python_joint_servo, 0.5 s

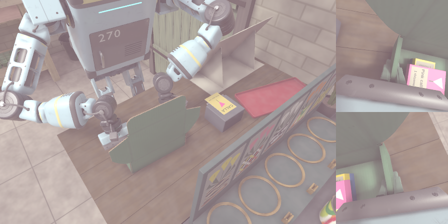R joints 59 43 -62 114 29 -80 62, 489 -204 21, 47 0 -88, 0 -100 0, 9. L joints 110 9 -124 100 -128 62 -70, 492 21 29, 47 0 -88, 0 -100 0, 9. Torso joints 460. Base. Camera 947 -306 736, -58 37 -73, 54 84 0
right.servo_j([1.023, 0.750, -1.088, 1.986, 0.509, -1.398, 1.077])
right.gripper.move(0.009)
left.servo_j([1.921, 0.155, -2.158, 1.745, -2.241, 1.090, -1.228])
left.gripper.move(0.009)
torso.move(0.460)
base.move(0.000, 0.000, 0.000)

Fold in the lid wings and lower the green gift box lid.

right.servo_j([1.026, 0.745, -1.091, 1.978, 0.501, -1.395, 1.071])
right.gripper.move(0.000)
left.servo_j([1.912, 0.156, -2.163, 1.737, -2.247, 1.078, -1.231])
left.gripper.move(0.008)
base.move(-0.083, -0.054, -0.056)
